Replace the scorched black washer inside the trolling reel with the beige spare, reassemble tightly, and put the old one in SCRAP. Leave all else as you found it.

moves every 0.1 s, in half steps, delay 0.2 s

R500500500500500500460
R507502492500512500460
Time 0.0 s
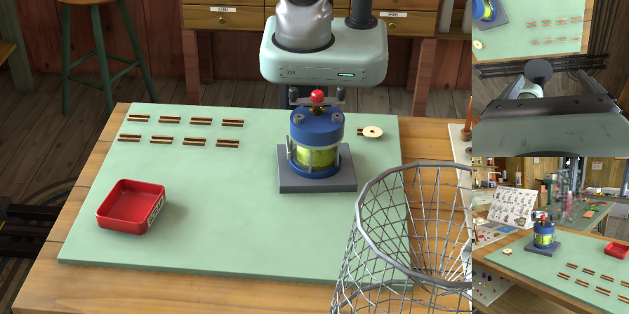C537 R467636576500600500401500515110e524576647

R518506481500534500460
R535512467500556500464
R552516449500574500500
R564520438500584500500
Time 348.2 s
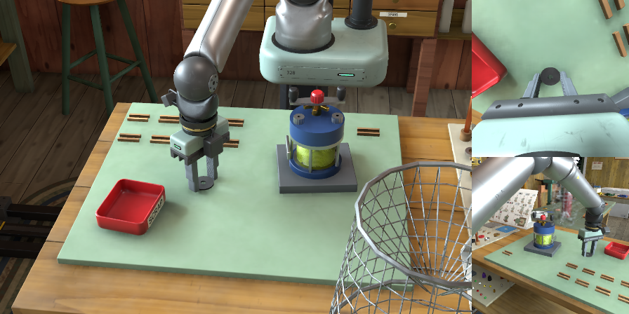C537 R470714511500600500569500572040e507615583

R502458486500498500500
R501450462500496500500
R501456434500496500500
R500468413500496500500
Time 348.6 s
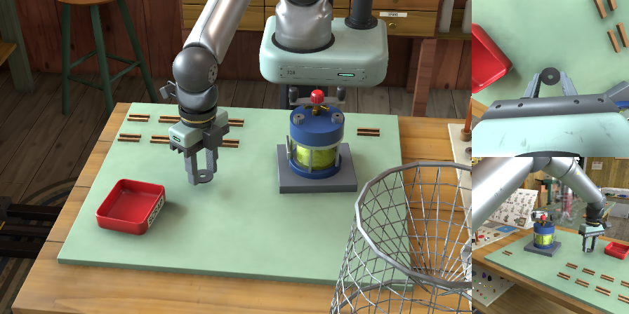C537 R470706507500600500568500573040e508615583

R500484410500496500500
R500500430500494500500
R501508454
R500508480
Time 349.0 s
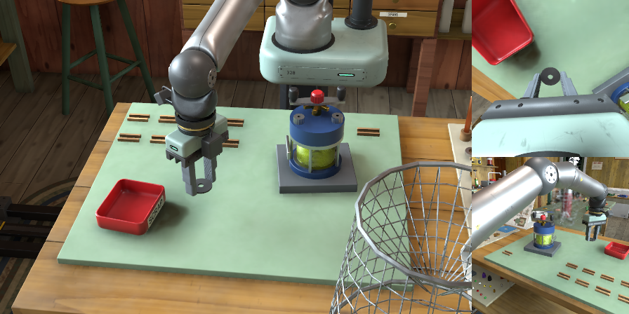C537 R470701491500600500566500575040e505628575

hold
R500500500
hold
R500500500 B500497500
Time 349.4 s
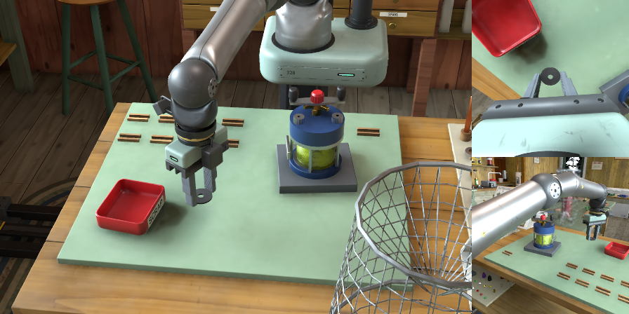C537 R470702487500600500565500576040e504638571

B500487500
B500472500
B500458500
B500450500
B500448500
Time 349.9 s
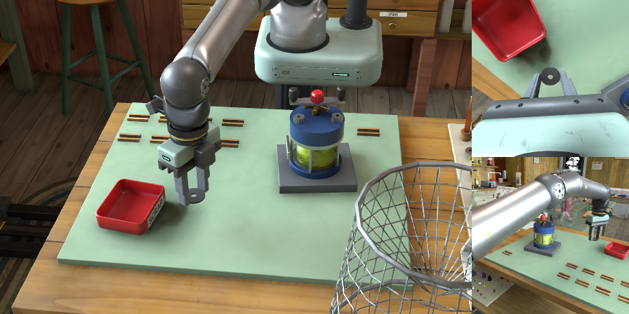C537 R465702488500600500565500576040e498638572

B500454500
B500465500
B500481500
hold
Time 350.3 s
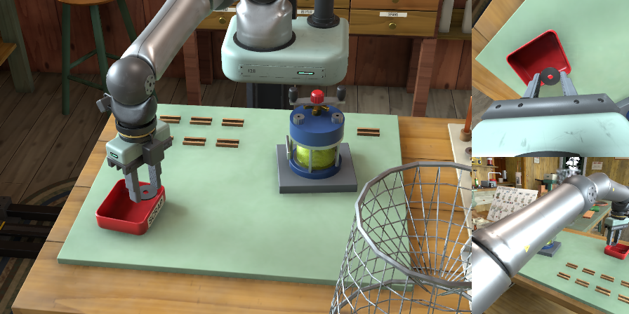C537 R442703491500600500565500576040e476638575

hold
hold
hold
hold
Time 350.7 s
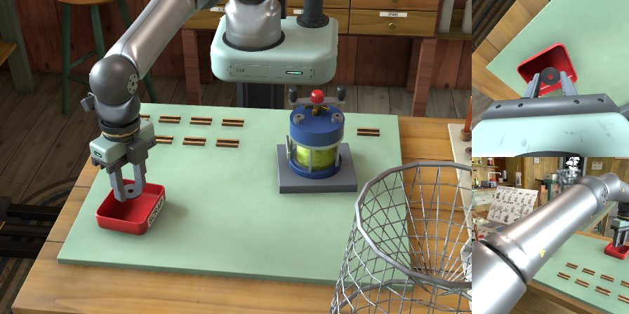C537 R438702492500600500565500576040e471638576

R500508500
R500520500
R500532500
R500538500
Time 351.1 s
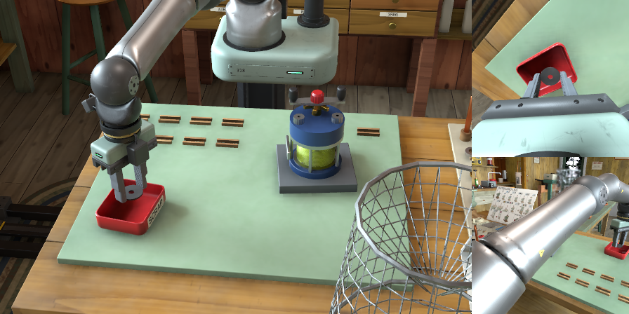C537 R438704492500600500565500576040e472639575

R500534500
R502526499
R500516500
R500510500
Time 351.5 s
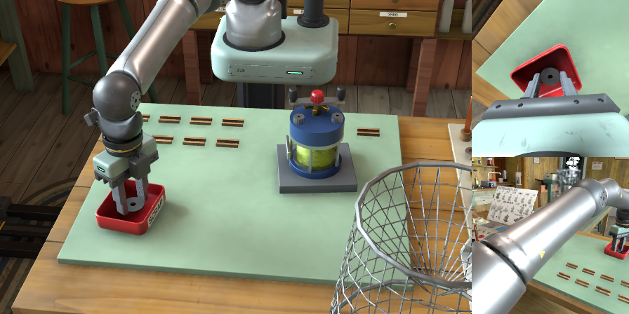C537 R438712492500600500565500576040e472641575

hold
hold
hold
R500500500500500500510
R500500500500500500508
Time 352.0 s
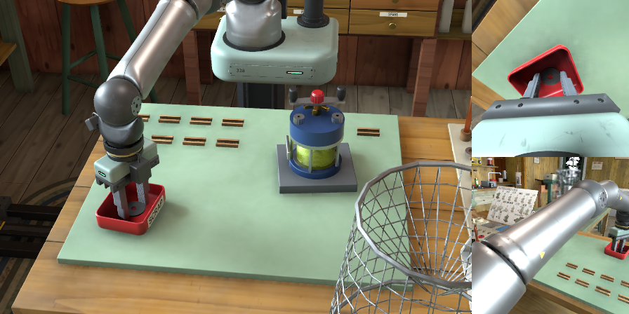C537 R438713492500600500565500576040e472641575

hold
hold
R500494500
R500484500
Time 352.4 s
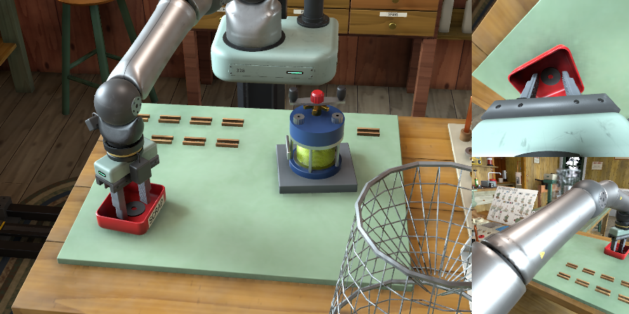C537 R438713492500600500565500576048e472641575

R500466500
R500446500
R501430504
R502424509
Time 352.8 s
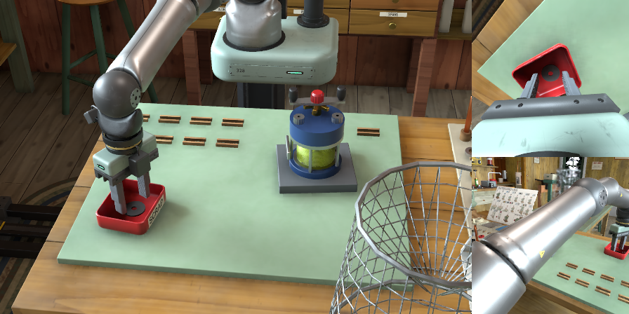C537 R438706492500600500565500576048e472639575

R505424516
R508424521
R509436523
R507460520
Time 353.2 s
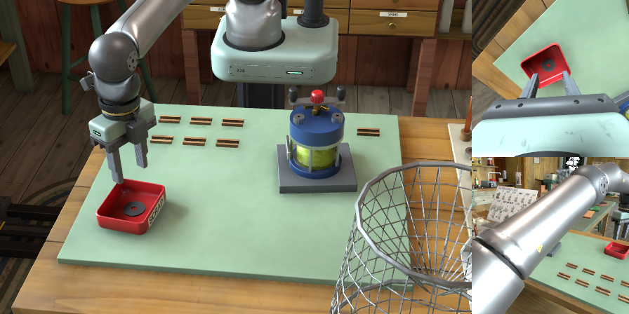C537 R439691494500600500565500576048e472633578

R504480512
hold
hold
hold
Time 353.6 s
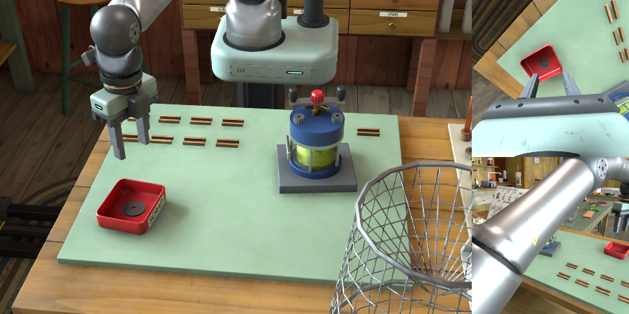C537 R440683498500600500565500576048e474624581

R501500502
hold
hold
hold
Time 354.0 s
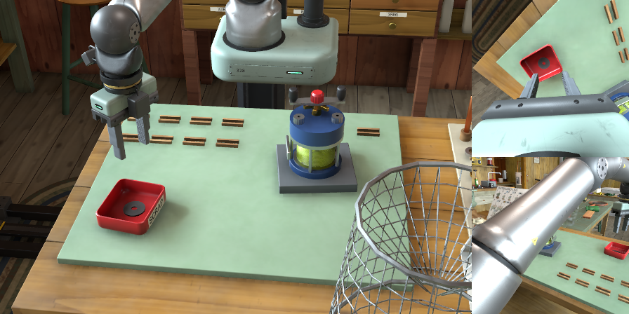C537 R440683498500600500565500576048e475624581

hold
hold
hold
hold
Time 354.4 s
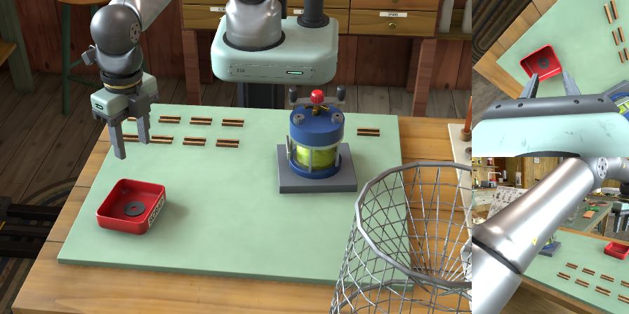C537 R440683498500600500565500576048e475624582

hold
hold
hold
hold
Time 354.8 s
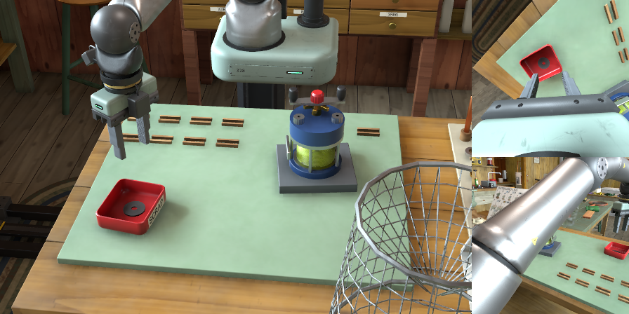C537 R440683498500600500565500576048e475624582

done
